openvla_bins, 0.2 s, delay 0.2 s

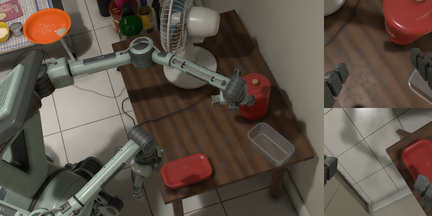R -34 222 1641, 8 57 81, 47 -74 48, 116. L 237 -17 1819, 10 17 98, 99 -1 -10, 98. Camera 1652, -8 -57 -81

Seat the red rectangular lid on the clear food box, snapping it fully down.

128 128 128 128 128 128 255 107 155 125 125 89 72 255
